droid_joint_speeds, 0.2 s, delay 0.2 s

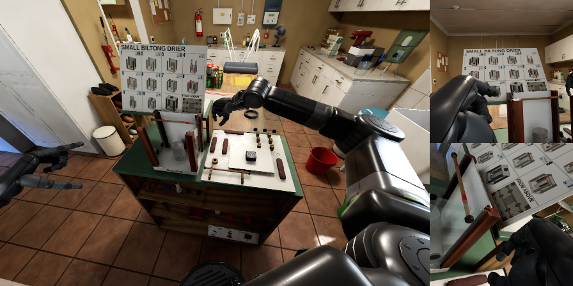R joints 82 57 -74 102 69 -53 23, 561 -220 230, 21 10 -97, 88 41 23, 8, tips 16 31 124, 15 64 126, 7 44 74, -10 40 66, -21 39 60. L joints 7 46 12 111 112 -50 -15, 441 249 263, 25 -83 -50, -73 18 -66, 72, tips 15 12 123, 16 -106 124, 6 -44 74, -10 -40 66, -21 -39 60. Torso joints 381. Base. Head -20 42. Camera 70 -28 580, 70 -25 -67, -34 -94 0

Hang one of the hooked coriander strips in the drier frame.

[-0.26, -0.35, -0.06, -0.69, 0.46, 0.13, -1.58, 0.91, 0.000, 0.000, 0.000, 0.000, 0.000, 0.000, 0.000, 0.000, 0.000, 0.000, 0.000, 0.000, 0.000, 0.000, 0.000, 0.00, 0.00, 0.00, 0.00, 0.00, 0.00, 0.00, 0.25, 0.000, 0.000, 0.000, 0.000, 0.000, 0.000, 0.000, 0.000, 0.000, 0.000, 0.000, 0.000, 0.000, 0.000, 0.000, 0.000, 0.000, 0.000, 0.00, 0.00, 0.00]
